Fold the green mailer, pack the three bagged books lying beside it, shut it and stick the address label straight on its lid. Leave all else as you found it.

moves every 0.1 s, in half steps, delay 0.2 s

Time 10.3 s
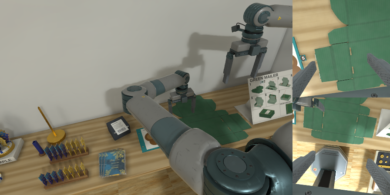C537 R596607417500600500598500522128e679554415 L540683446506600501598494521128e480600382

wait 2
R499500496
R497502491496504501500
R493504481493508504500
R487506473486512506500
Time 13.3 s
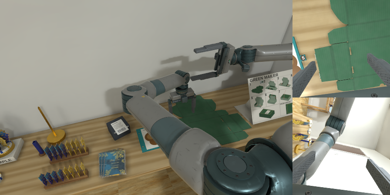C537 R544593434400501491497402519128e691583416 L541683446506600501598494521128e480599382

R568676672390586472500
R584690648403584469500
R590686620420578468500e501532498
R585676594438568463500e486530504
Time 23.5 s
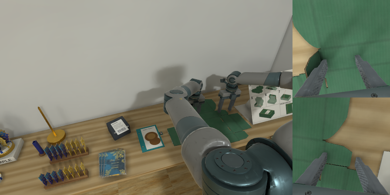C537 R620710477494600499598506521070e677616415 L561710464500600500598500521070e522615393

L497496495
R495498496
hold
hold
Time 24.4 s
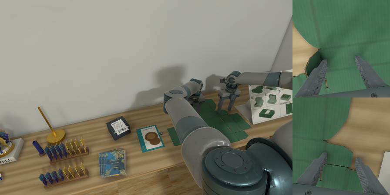C537 R620710477494600499598506521070e677617416 L561710464500600500598500521070e521615393

R497520497 L499530498
R495520496 L499524498
R493512496 L499524496
R488504499
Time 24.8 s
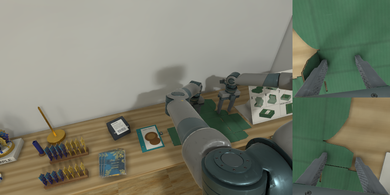C537 R619713476494600499598506521070e675618415 L561713464500600500598500521070e524618392

R485500500
R485498500 L497524495
R488496499
R490494499
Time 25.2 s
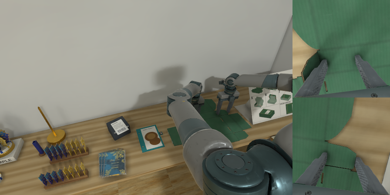C537 R618713476495600499598505521071e674619415 L561713464500600500598500521070e525618392

R492490498
R490482497
R490474497e503484505 L499524496
R487466496e505478506
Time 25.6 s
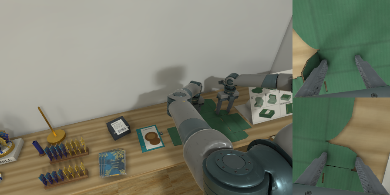C537 R618712476495600499598505521071e674618416 L561713464500600500598500521070e525618392

R482460497
R474456495
R467452492
R457452491500500506500
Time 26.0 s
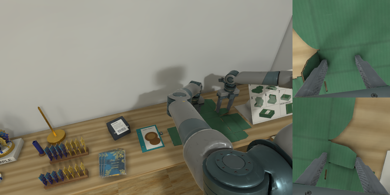C537 R616706476495600499598505521072e675614417 L561713464500600500598500521070e525618392

R449454489499498510500
R441460487497498516500
R436466485496498522500
R432476484493500529500
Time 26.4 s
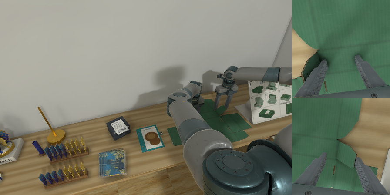C537 R610698474492600499598508521071e674611418 L561713464500600500598500521070e525618392

R431486486492500533500
R437498486491500537500
R441508487491500537500e508534488
R451522490494500536500e506540487
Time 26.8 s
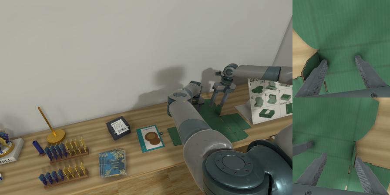C537 R599693472477597495595524520070e675613417 L561713464500600500598500521070e525618392

R461536491495500530500e502544486
R473546494496500520500e494542486
R485552495e484538489
R492552498e481530492
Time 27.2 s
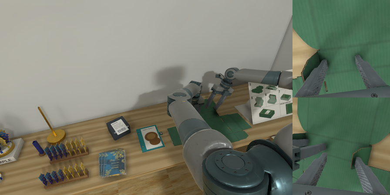C537 R592699470460591491589541519070e675619415 L561713464500600500598500521070e525618392

R494544498
R494534498
hold
R504484501503500488500
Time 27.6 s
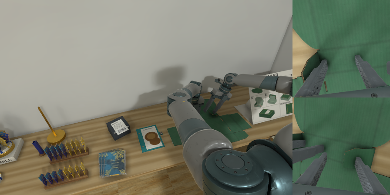C537 R591706470459591491589542519070e673624414 L561713464500600500598500521070e525618392

R512446503505500474500
R515416506509500463500
R519410499509500461500 L497520495
R537434467507500469500e521436514 L499492489
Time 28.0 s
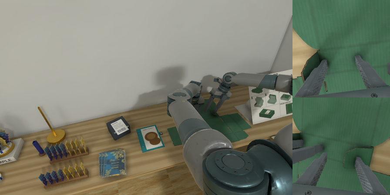C537 R593700470469595494593531520070e672618416 L561713464500600500598500521070e525618392

R560464432504500478500 L502464480
R580486405501500488500 L510456453
R587490390500500492500 L518458424
R588492386500500492500 L521476400e422484488
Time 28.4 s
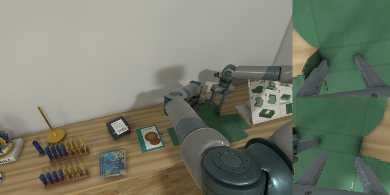C537 R603692461484599498597516521070e681609416 L562709461499600500598500521070e518616392

R586496386498500491500 L520490391e433490487
R583498389498500491500 L519496393e447494489
R585500389498498491500 L518498395e454500486
R585506389498498491500 L521496394e458504486
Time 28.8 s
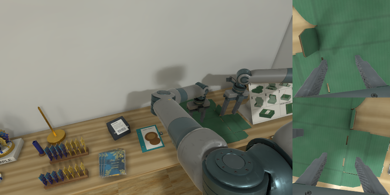C537 R616691444489599499597511520070e699607410 L565707445499600501598500521070e505613390

R581518395500500492500 L521496394e466504488
R559552419500500494500 L521496394e474504490
R535584452 L520498395
R513600477 L518510403
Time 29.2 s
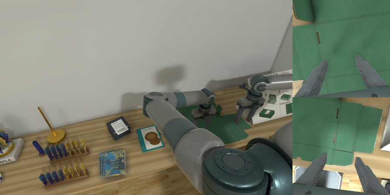C537 R630696427493600500598507521070e712608401 L569706426499600501598500521070e498613388

R505592491e484542497 L517520415
R499560496 L511520443
L505510468498500499500
hold
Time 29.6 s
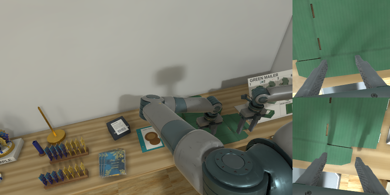C537 R631710425494600499598506521070e711614400 L572709413500600501598500521070e495615386

R499500498
hold
hold
hold
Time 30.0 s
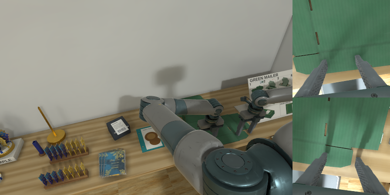C537 R631710425494600499598506521070e711615400 L572709412500600500598500521070e495616386

hold
R501498498
L500500500
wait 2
L499498498
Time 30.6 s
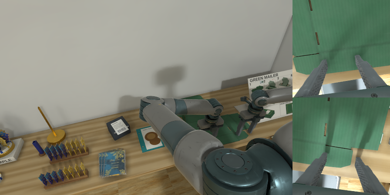C537 R631711425494600499598506521070e711615400 L572710413500600500598500521070e496616386

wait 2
L499508498
R499498496501500498500 L499520496
R497508495 L500530494
R495520496 L499530496
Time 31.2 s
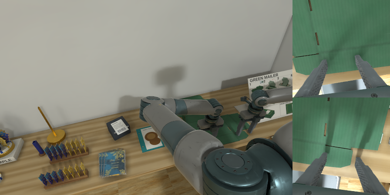C537 R631711425494600499598506521070e711615400 L572712413500600500598500521070e496617386

R495520496 L499524498
R492512498 L499522498
R490504499 L499524498
R486500498
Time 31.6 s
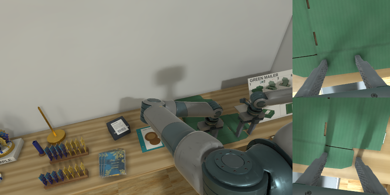C537 R630713424494600499598506521070e710617400 L572713412500600500598500521070e496619385

R486498498
R486498498
R492494500
R492488500
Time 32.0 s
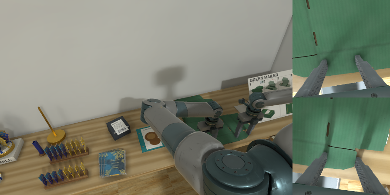C537 R629713424495600499598505521071e708617401 L572713412500600500598500521070e496619385

R492480500
R490474499
R486466498
R482458497
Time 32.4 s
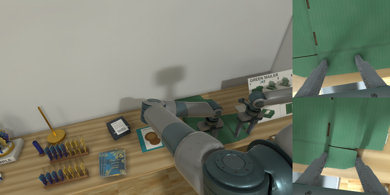C537 R629711424495600499598505521071e708616401 L572713412500600500598500521070e496619385

R474454495
R467452492
R459452492498500506500
R451454490497500510500e485484514
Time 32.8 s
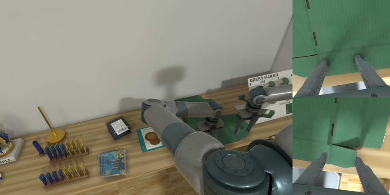C537 R626703424496600499598504521072e707614403 L572713412500600500598500521070e496619385

R443460487497500516500e491488510
R435466487496500522500
R431474486493498529500
R431484486492498535500
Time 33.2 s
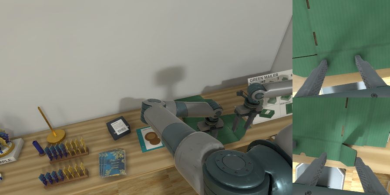C537 R619696422490600498597510520071e705611405 L572713412500600500598500521070e496619385

R437498488493498539500
R443508489493500539500
R451524490494500536500
R461538493493500529500
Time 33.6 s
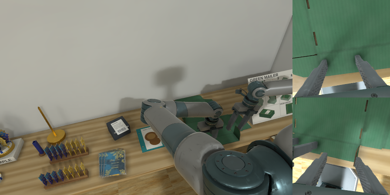C537 R608693420472596494594529520070e707613403 L572713412500600500598500521070e497619385

R473544494496500520500
R485548495
R492550498
R494544498
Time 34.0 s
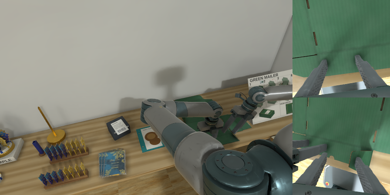C537 R603701419460591491589541519070e708620400 L572713412500600500598500521070e496619385

R496534499
hold
R504484501503500488500e487482517
R512446503505500474500e475456534
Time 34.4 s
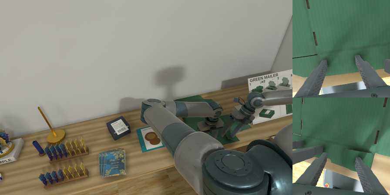C537 R602707419459591491589542519070e707623399 L572713412500600500598500521070e496619385

R513414504509500463500e461438549
R513410504510500459500e451436552 L499516498
R512432503507500461500 L493482496
R510462503506500464500 L481448494501500498500e469464499
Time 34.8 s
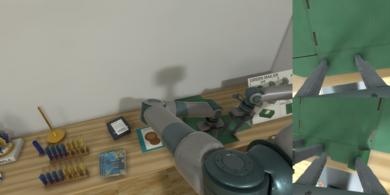C537 R604696419475597495595526520070e703615405 L572713412500600500598500521070e496619385

R508492500506500466500 L446436486501500496500e431450486
R507512498507500471500 L411444478502500492500
R504542495505500476500 L384470470502500492500
R503566497 L381490471501500490500
